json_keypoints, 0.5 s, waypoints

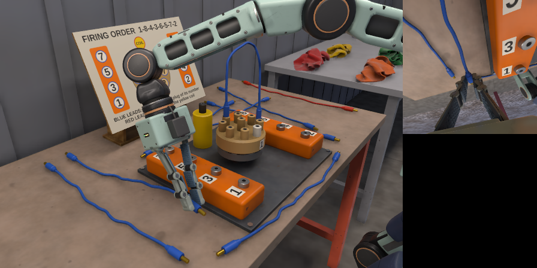R 407 473 889, -47 5 -88, -8 -100 -1, 16. Base. Camera 35 881 1311, 58 -68 -45, -76 -64 0
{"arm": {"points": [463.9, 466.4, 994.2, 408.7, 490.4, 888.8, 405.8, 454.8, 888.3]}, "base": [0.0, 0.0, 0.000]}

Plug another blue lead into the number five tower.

{"arm": {"points": [410.6, 378.6, 1077.3, 385.3, 394.5, 960.7, 391.3, 375.5, 958.5]}, "base": [-0.1, 0.1, 0.000]}
